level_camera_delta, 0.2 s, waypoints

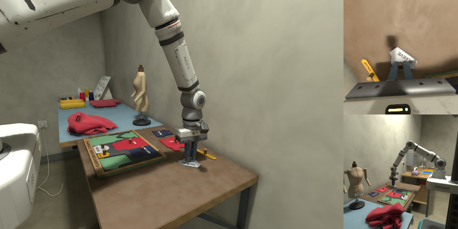R 77 315 598, 0 100 0, -91 0 -41, 13. Base. Camera 336, 1 24 97, 100 -2 0

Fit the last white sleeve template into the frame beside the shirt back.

R499498501501499500488 B500500500
